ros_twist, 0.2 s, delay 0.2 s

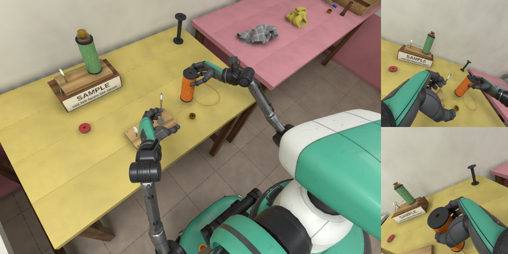R 656 -87 158, 29 82 -49, 94 -33 0, 49, tips 15 15 124, 20 78 125, 3 80 125, -13 76 121, -28 74 109. L 509 124 209, 18 -87 -45, -98 -21 2, 67, tips 15 -6 124, 21 -87 125, 4 -88 125, -12 -88 122, -27 -90 109. Base. Camera 214 344 777, 35 -40 -85, -59 -80 13

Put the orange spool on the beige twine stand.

right_twist: {linear: {x: -0.029, y: 0.109, z: 0.211}, angular: {x: 0.00, y: 0.01, z: -0.56}}
right_gripper: {position: 0.034}
right_thumb: {thumb_x: 0.000, thumb_y: 0.000, thumb_z: 0.000}
right_index: {index_x: 0.000, index_y: 0.000, index_z: 0.000}
right_middle: {middle_x: 0.000, middle_y: 0.000, middle_z: 0.000}
right_ring: {ring_x: 0.000, ring_y: 0.000, ring_z: 0.000}
right_little: {little_x: 0.000, little_y: 0.000, little_z: 0.000}
left_twist: {linear: {x: 0.175, y: 0.158, z: -0.088}, angular: {x: 0.76, y: 0.14, z: 0.20}}
left_gripper: {position: 0.067}
left_thumb: {thumb_x: 0.000, thumb_y: 0.000, thumb_z: 0.000}
left_index: {index_x: 0.000, index_y: 0.000, index_z: 0.000}
left_middle: {middle_x: 0.000, middle_y: 0.000, middle_z: 0.000}
left_ring: {ring_x: 0.000, ring_y: 0.000, ring_z: 0.000}
left_little: {little_x: 0.000, little_y: 0.000, little_z: 0.000}
cmd_vel: {linear: {x: 0.000, y: 0.000}, angular: {z: 0.00}}
